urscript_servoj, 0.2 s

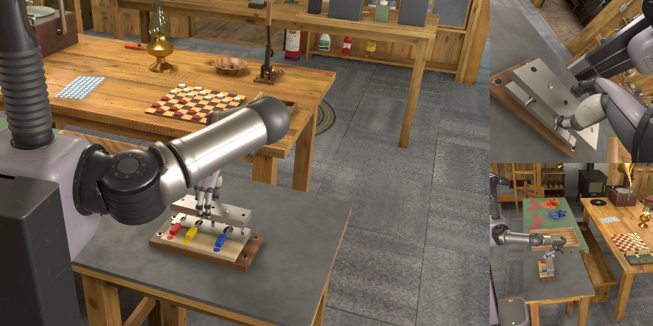R joints 107 42 50 91 129 90 41, 408 -186 92, 0 -2 -100, -99 11 0, 46, tips 12 11 105, 19 70 105, 5 70 105, -8 36 47. Torso joints 816. Base. Camera -605 -501 816, 85 20 -49, 24 -97 3
servoj([1.8717, 0.7370, 0.8799, 1.5853, 2.2554, 1.5768, 0.7153])
rq_move(110)
set_thumb([0.012, 0.011, 0.105])
set_index([0.019, 0.070, 0.105])
set_middle([0.005, 0.070, 0.105])
set_ring([-0.008, 0.036, 0.047])
set_torso([0.816])
set_base([0.000, 0.000, 0.0000])

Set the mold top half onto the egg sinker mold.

servoj([1.8596, 0.7319, 0.8753, 1.5801, 2.2498, 1.5668, 0.7130])
rq_move(156)
set_thumb([0.014, 0.043, 0.096])
set_index([0.018, 0.053, 0.103])
set_middle([0.004, 0.053, 0.101])
set_ring([-0.008, 0.035, 0.047])
set_base([0.000, 0.000, -0.0001])
